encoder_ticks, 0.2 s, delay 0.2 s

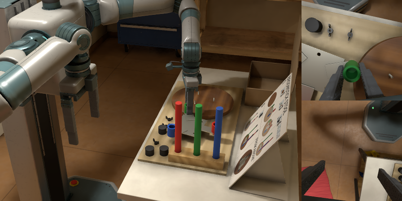R joints 98 81 -65 140 -63 109 -115, 331 -391 329, 0 1 -100, 2 100 1, 128. L joints 93 41 -112 117 83 -72 97, 517 194 71, -1 2 -100, -33 94 2, 37. Torso joints 664. Base. Camera 776 -1236 944, -25 83 -50, 96 27 -2
3164,2973,1304,3644,1328,3285,741,128,3101,2509,779,3381,2991,1224,3147,37,664,0,0,2048

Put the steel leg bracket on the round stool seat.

3183,2974,1284,3643,1328,3283,740,128,3133,2544,773,3251,3057,1235,2527,27,663,0,0,2048
